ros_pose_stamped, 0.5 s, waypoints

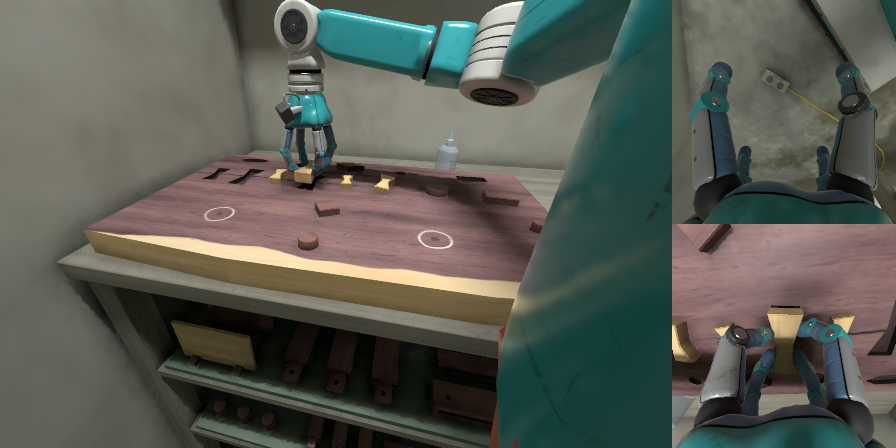R 481 -441 873, -2 1 -100, 92 -40 -2, 29, tips 0 -21 123, 25 0 123, 0 22 123, -21 0 123. L 44 375 378, 0 0 -100, 0 -100 0, 126, tips 0 73 123, 73 0 123, 0 -73 123, -73 0 123. Base. Head -52 30. Camera 132 -71 1041, 53 -68 -50, -79 -61 0
right_pose: {position: {x: 0.4808, y: -0.4406, z: 0.8725}, orientation: {x: -0.837, y: -0.546, z: 0.006, w: 0.009}}
right_gripper: {position: 0.0290}
right_thumb: {thumb_x: 0.0000, thumb_y: -0.0206, thumb_z: 0.1235}
right_index: {index_x: 0.0248, index_y: 0.0000, index_z: 0.1235}
right_middle: {middle_x: 0.0000, middle_y: 0.0219, middle_z: 0.1225}
right_ring: {ring_x: -0.0212, ring_y: 0.0000, ring_z: 0.1226}
left_pose: {position: {x: 0.0445, y: 0.3746, z: 0.3784}, orientation: {x: 1.000, y: -0.001, z: 0.000, w: 0.000}}
left_gripper: {position: 0.1261}
left_thumb: {thumb_x: 0.0000, thumb_y: 0.0727, thumb_z: 0.1231}
left_index: {index_x: 0.0728, index_y: 0.0000, index_z: 0.1231}
left_middle: {middle_x: 0.0000, middle_y: -0.0728, middle_z: 0.1231}
left_ring: {ring_x: -0.0728, ring_y: 0.0000, ring_z: 0.1231}
base: {forward: 0.0000, left: 0.0000, turn_left: 0.000}
head: {pan: -0.909, tilt: 0.527}

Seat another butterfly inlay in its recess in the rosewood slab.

right_pose: {position: {x: 0.4819, y: -0.4430, z: 0.8525}, orientation: {x: -0.837, y: -0.546, z: 0.005, w: 0.011}}
right_gripper: {position: 0.0149}
right_thumb: {thumb_x: 0.0000, thumb_y: -0.0100, thumb_z: 0.1195}
right_index: {index_x: 0.0089, index_y: -0.0020, index_z: 0.1175}
right_middle: {middle_x: 0.0020, middle_y: 0.0099, middle_z: 0.1177}
right_ring: {ring_x: -0.0132, ring_y: -0.0020, ring_z: 0.1192}
left_pose: {position: {x: 0.0441, y: 0.3749, z: 0.3792}, orientation: {x: 1.000, y: 0.000, z: -0.001, w: 0.000}}
base: {forward: -0.0003, left: -0.0001, turn_left: -0.001}
head: {pan: -0.898, tilt: 0.531}
